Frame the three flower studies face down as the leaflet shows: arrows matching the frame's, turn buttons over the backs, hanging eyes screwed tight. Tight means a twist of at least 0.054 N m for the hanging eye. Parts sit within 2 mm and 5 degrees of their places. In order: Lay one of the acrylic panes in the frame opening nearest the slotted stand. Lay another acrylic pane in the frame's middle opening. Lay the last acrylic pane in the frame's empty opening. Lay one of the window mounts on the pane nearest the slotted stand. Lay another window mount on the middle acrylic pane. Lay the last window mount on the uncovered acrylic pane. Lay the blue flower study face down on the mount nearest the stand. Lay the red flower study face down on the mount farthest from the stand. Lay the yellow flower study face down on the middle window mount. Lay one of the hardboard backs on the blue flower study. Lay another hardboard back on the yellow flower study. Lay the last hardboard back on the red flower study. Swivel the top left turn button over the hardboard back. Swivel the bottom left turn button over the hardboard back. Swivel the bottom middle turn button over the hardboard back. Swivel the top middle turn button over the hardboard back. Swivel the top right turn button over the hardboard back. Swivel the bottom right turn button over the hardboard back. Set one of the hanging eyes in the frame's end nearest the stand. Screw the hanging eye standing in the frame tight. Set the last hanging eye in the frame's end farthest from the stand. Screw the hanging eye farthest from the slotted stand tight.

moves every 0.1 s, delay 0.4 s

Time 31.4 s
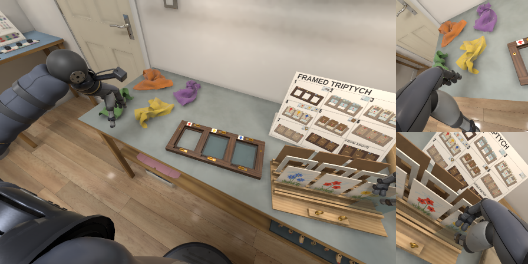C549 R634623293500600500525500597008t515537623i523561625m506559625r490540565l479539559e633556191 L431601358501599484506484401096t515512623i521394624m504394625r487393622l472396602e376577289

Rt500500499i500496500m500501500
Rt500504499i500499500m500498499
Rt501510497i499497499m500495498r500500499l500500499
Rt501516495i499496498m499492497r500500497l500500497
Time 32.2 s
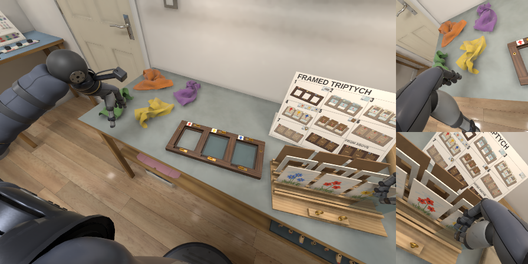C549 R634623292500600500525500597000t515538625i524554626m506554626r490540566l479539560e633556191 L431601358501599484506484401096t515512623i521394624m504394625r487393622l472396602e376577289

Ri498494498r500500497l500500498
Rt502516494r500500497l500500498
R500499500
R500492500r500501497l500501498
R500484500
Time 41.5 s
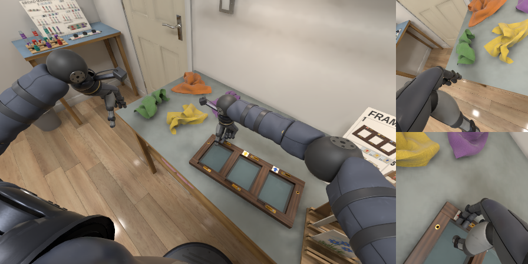C549 R524646361476591466553542574022t516529624i524566625m506566625r490540566l479539559e569576295 L431601358501599484506484401096t515512623i521394624m504394625r487393622l472396602e377577289

Rt501508498i499496499m500496499r500500497l500500498
Rt500497501i500501501m500502501r500500501l500500501
hold
R503494498r500500502
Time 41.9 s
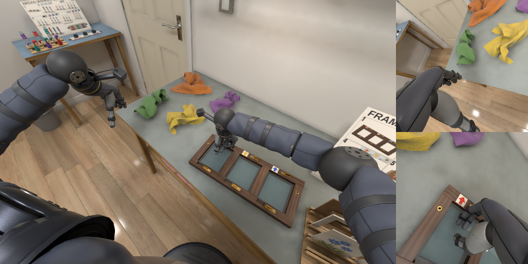C549 R523649352478593470555537575016t515533623i524564625m506563624r490540565l479539559e577580292 L431600358501599484506484401096t515512623i521394624m504394625r487393622l472396602e376577289

R507484494r500500501
R518474488501499499500
R532469483504496498500
R543466480506493497500
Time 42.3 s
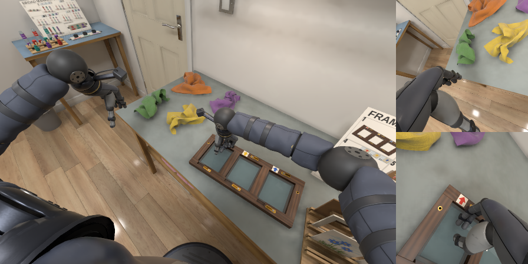C549 R523649352478593470554537575016t516533624i523563625m506563625r490540565l479539559e577580292 L431600358501599484506484401096t515512623i521394624m504394625r487393622l472396602e376577289

R549467479507491496500e552476476
R551468479508490495500
R551468478508490495500
R550468478508490496500
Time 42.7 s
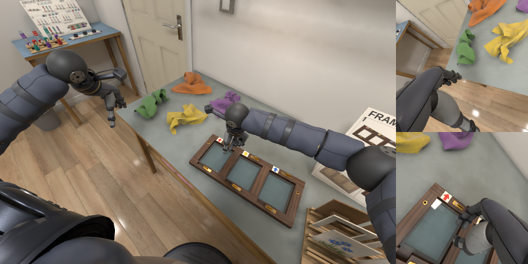C549 R533638347481595473552532579020t515530624i523564626m506565625r490540566l479539560e589575289 L431601358501599484506484401096t515512623i521394624m504394625r487393622l472396602e377577289

R551468479508491496500e544479454
R551468479508491496500
R551468478509490496500
R544473481508491497500
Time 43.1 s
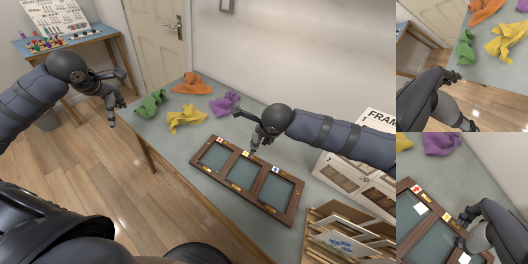C549 R555624338491598483542519589020t515530624i523564626m506565625r490540566l479539560e611566276 L431601358501599484506484401096t515512623i521394624m504394625r487393622l472396602e376577289

R532480486505494498500
R518488493503497499500
R507496498
hold
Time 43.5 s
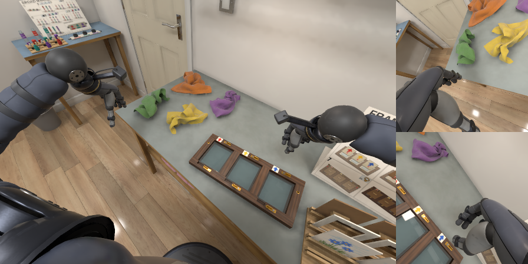C549 R577610329499600496529504595020t515530624i523564626m506565625r490540566l479539560e628558254 L431600358501599484506484401096t515512623i521394624m504394625r487393622l472396602e376577289

hold
hold
B497500495
B489500482
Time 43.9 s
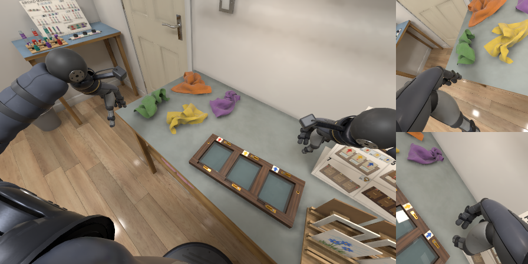C549 R583605326500600500525500597020t515530624i523564626m506565625r490540566l479539560e633556242 L431600358501599484506484401096t515512623i521394624m504394625r487393622l472396602e376577289

B478501463
R501498496 L501498497 B468502446
B462502438
L501498498 B461502438
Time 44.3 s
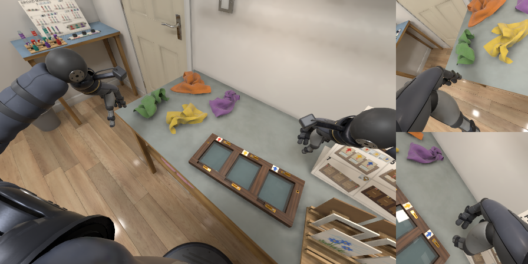C549 R583606326500600500525500597020t515530624i523564626m506565625r490540566l479539560e633556243 L431600358501599484506484401096t515512623i521394624m504394625r487393622l472396602e376577289

B466502444
B474501457
B485501477
R499501503 L500501502
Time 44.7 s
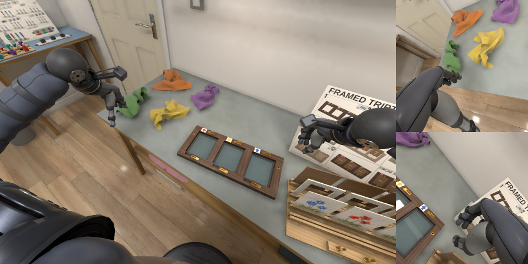C549 R584606326500600500526500597020t515530624i523564626m506565625r490540566l479539560e633557248 L431600358500599484506484401096t515512623i521394624m504394625r487393622l472396602e375576289

L499501502
hold
hold
L500499498
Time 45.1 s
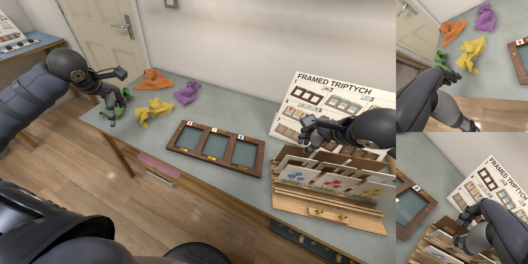C549 R584605326500600501526499597020t515530624i523564626m506565625r490540566l479539560e633557243 L431600358501599485506485401096t515512623i521394624m504394625r487393622l472396602e376576290

R500500499
hold
hold
hold
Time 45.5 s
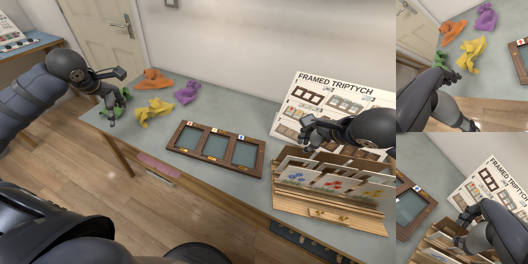C549 R583605326500600500526500597020t515530624i523564626m506565625r490540566l479539560e633556242 L431600358501599484506484401096t515512623i521394624m504394625r487393622l472396602e376577289

hold
R500506499t500501500i500498500m500499500
R500513500t500506499i500496499m500497499r500500499l500500499
R500520500t500501500i500498500m500499500l501500500
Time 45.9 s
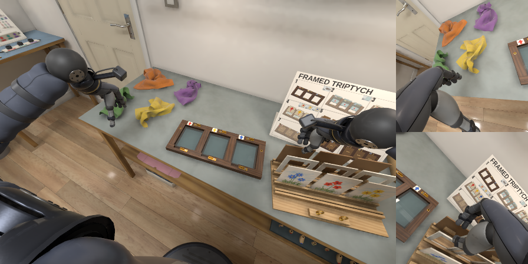C549 R583606326500600500526500597020t515530624i523564626m506565625r490540566l479539560e633557242 L431600358501599484506484401096t515512623i521394624m504394625r487393622l472396602e376577289

R500524500t500506499i500497499m500497499l500500499
R501526499t500500501i500499500m500498500r500500501l500500501
R500524500t500502499i500498499r499500500l500500499
R500519500t500498501i500500501l500500501
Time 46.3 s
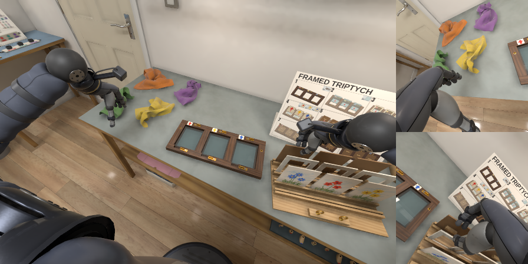C549 R583609326500600500526500597015t515533624i523562625m506563625r490540566l479539559e633558243 L431600358501599484506484401096t515512623i521394624m504394625r487393622l472396602e376577289

R500513500t500503499i500499500m500499500r500500499l500500499
R500506499t500501501i500498501m500498501r500500501l500500501
Rt500504501i500495500m500496501
Rt500503501i500495500m500496500r500500501
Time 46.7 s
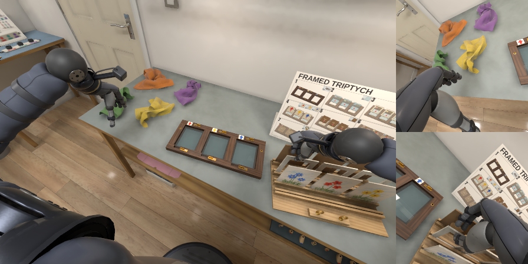C549 R583619326500600500526500597012t515534624i523560625m506561625r490540566l479539559e632563243 L431600358501599484506484401096t515512623i521394624m504394625r487393622l472396602e376577289

Rt500505500i500494500m500494500
Rt500506500i500494500m500494500
Rt500502500i500498500m500495500
Rt500506498i499497499m500499499r500500499l501500499
